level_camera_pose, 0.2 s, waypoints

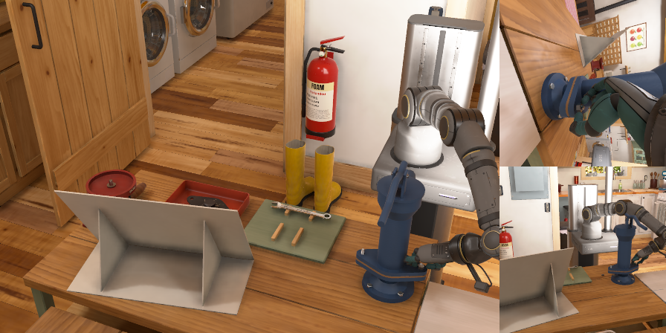R 370 957 1089, -10 84 53, -97 -19 13, 11, tips 13 21 90, 15 53 91, 6 38 53. Base. Camera 1035, -1 53 85, 100 2 0
R593739522490584553403481513011t500500500i500500500m500500500 B500500500

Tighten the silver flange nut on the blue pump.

R592739522483588545401486491013t501499501i500499500
